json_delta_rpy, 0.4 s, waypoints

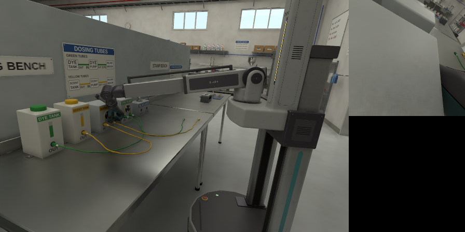R 832 -23 43, 22 8 -97, -38 -91 -16, 0, tips 16 36 104, 20 59 104, 7 33 70, -8 29 64, -17 31 56. Base. Camera 354 1099 443, 8 -96 -27, -99 -10 6

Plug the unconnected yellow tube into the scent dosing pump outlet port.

{"arm": {"position": {"x": 0.0, "y": -0.2, "z": -0.3}, "rotation": {"roll": 0.1, "pitch": 0.1, "yaw": -0.2}, "thumb": {"thumb_x": -0.3, "thumb_y": -2.0, "thumb_z": 0.2}, "index": {"index_x": -0.5, "index_y": 2.0, "index_z": 1.1}, "middle": {"middle_x": 0.0, "middle_y": 0.2, "middle_z": -0.3}, "ring": {"ring_x": -0.8, "ring_y": 0.5, "ring_z": -0.9}, "little": {"little_x": 0.4, "little_y": 0.2, "little_z": 0.6}}, "base": {"forward": -0.1, "left": -0.1, "turn_left": 0.0}}
